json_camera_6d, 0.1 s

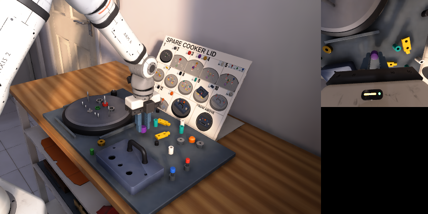R -60 68 929, -3 87 49, 80 -27 53, 23. Base. Camera 557, 3 -87 -48
{"arm": {"position": [-0.060, 0.068, 0.929], "rotation": [-0.596, -0.412, 0.689, 0.802, -0.269, 0.532], "gripper": 0.023}, "base": [0.000, 0.000, 0.000]}

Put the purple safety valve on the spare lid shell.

{"arm": {"position": [-0.075, 0.034, 0.918], "rotation": [-0.676, -0.382, 0.630, 0.736, -0.310, 0.602], "gripper": 0.000}, "base": [0.000, 0.000, 0.000]}
